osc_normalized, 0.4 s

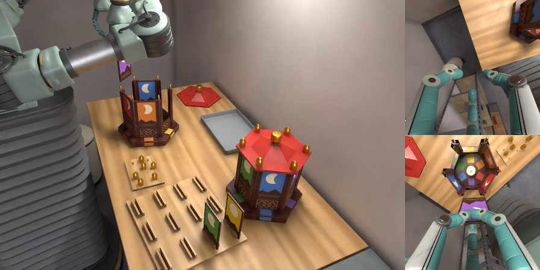R 406 -39 309, -3 2 -100, -100 -5 3, 0, tips 0 -7 145, 6 1 145, -8 5 147. L 451 223 283, 0 0 -100, 0 -100 0, 43, tips 0 30 147, 25 -15 147, -25 -15 147. Base. Camera 60 -1008 713, 46 66 -60, 83 -55 4

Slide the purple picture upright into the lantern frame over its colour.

[0.000, -0.003, -0.039, 0.000, 0.000, 0.000, 0.73, 0.000, 0.000, 0.000, 0.000, 0.000, 0.000, 0.000, 0.000, 0.000, 0.000, -0.005, 0.001, 0.000, 0.000, 0.000, 0.39, 0.000, 0.000, 0.000, 0.000, 0.000, 0.000, 0.000, 0.000, 0.000, 0.000, 0.000, 0.000]
